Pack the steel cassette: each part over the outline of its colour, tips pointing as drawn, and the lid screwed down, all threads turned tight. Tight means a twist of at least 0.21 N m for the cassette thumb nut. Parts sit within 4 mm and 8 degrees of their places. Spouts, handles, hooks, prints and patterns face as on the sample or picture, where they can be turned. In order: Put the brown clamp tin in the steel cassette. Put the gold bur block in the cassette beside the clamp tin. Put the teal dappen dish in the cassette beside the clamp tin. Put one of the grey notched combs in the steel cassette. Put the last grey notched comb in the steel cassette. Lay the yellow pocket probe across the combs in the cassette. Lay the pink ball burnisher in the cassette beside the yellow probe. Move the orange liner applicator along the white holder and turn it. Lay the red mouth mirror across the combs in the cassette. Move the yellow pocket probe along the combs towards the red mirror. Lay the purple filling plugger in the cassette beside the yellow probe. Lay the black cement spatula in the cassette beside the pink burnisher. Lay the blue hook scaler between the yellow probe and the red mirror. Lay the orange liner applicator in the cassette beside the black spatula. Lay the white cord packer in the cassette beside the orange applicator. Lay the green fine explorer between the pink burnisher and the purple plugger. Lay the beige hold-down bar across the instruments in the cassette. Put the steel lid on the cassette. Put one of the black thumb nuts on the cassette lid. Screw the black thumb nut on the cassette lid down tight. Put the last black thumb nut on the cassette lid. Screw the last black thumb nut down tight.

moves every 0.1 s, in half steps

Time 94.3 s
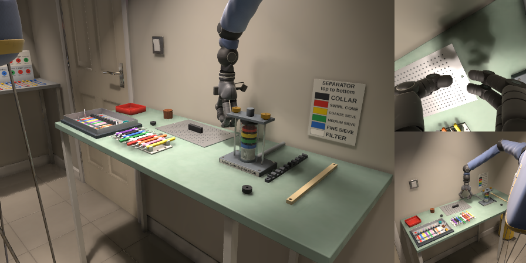C518 R530582534500600504528504404029t500474658i515525660m485524660e549434442

R578496403498478500500
R580498401498478500500
R578498405498476498500
R576496405498476498500
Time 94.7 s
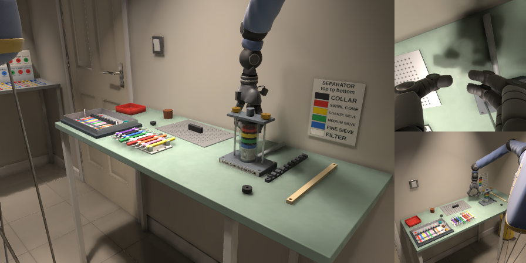C518 R547583513499600503544503410029t500474658i515525660m485524660e554434421

R576496403498478498500
R578496401498478498500
R578496403498476498500
R574496406500476500500
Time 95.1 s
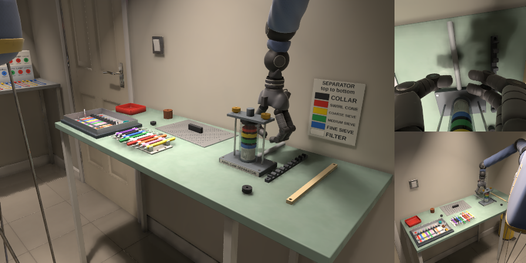C518 R564582492500600501560501420029t500474658i515525660m485524660e555433401

R569498412500480500500
R562496421498482498500
R544496443498486498500
R526496465500492498500
